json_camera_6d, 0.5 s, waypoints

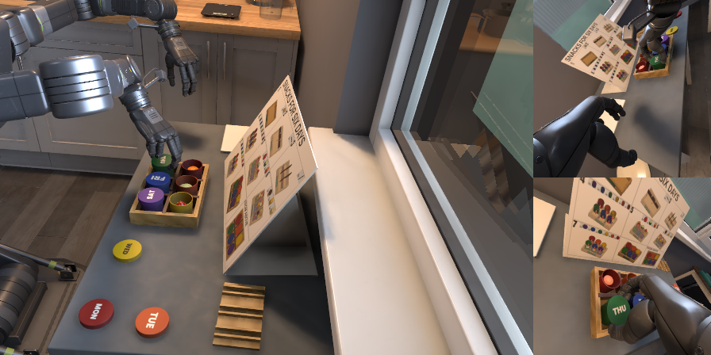R -258 -46 1047, -9 82 57, 82 39 -42, 50, tips 15 12 125, 24 77 125, 6 78 125, -10 43 56, -22 42 52. L -255 -267 1234, -8 82 56, -68 -46 57, 64, tips 15 -7 124, 24 -86 125, 6 -86 125, -10 -40 66, -21 -39 59. Base. Camera 641, 8 -82 -56
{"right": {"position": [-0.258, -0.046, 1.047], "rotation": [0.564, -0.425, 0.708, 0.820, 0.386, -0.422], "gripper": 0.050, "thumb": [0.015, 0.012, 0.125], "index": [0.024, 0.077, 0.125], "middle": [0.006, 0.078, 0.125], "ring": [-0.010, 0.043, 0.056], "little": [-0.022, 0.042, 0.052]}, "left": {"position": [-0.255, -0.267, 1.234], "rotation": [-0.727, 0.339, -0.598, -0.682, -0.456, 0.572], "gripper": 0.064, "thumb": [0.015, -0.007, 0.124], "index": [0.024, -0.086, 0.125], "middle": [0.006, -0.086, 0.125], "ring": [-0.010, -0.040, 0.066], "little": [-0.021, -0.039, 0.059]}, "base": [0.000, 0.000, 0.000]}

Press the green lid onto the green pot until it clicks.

{"right": {"position": [-0.256, -0.039, 1.050], "rotation": [0.565, -0.423, 0.709, 0.822, 0.368, -0.435], "gripper": 0.035, "thumb": [0.016, 0.027, 0.123], "index": [0.023, 0.070, 0.124], "middle": [0.006, 0.072, 0.124], "ring": [-0.010, 0.042, 0.057], "little": [-0.022, 0.042, 0.052]}, "left": {"position": [-0.255, -0.267, 1.234], "rotation": [-0.727, 0.339, -0.597, -0.682, -0.456, 0.571], "gripper": 0.064, "thumb": [0.015, -0.007, 0.124], "index": [0.024, -0.086, 0.125], "middle": [0.006, -0.086, 0.125], "ring": [-0.010, -0.040, 0.066], "little": [-0.022, -0.039, 0.059]}, "base": [0.000, 0.000, 0.000]}
